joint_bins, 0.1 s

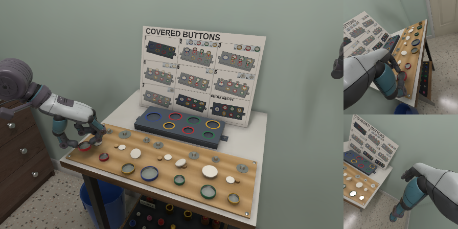R joints 32 119 22 112 -77 62 -146, 663 -413 326, 0 0 -100, 100 0 0, 119, tips 21 -14 152, 30 130 154, 6 130 155. L joints 112 61 -74 118 86 -57 0, 686 157 36, 3 -4 -100, -57 82 -5, 16, tips 24 -32 134, 26 -82 136, 9 -55 86. Torso joints 276. Camera 283 -259 486, 78 28 -55, 33 -94 -1

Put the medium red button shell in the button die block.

128 128 128 128 128 128 128 255 128 128 128 128 128 128 128 128 128 133 119 125 117 133 127 121 2 128 128 128 128 128 128 128 128 126 127
